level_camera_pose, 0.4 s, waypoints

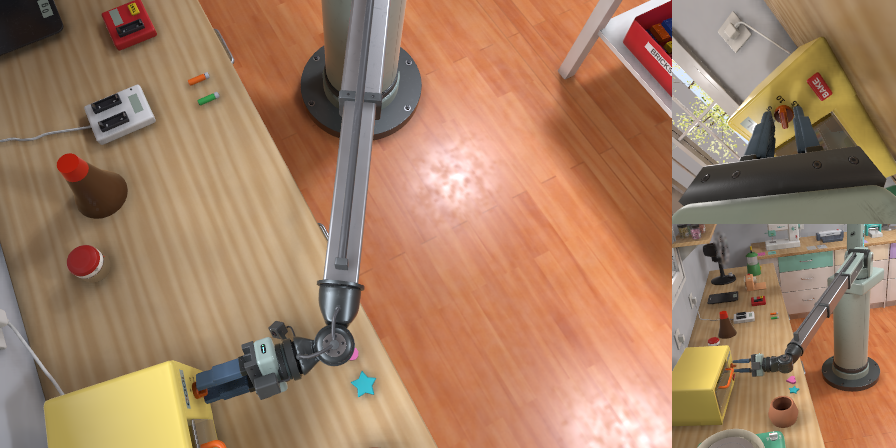R -232 888 58, -95 0 -31, 15 87 -47, 29. Camera 984, -2 93 36, 100 2 0
R442722264405500469515587453029

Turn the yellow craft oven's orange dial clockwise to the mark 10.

R453721268405500469515587453087
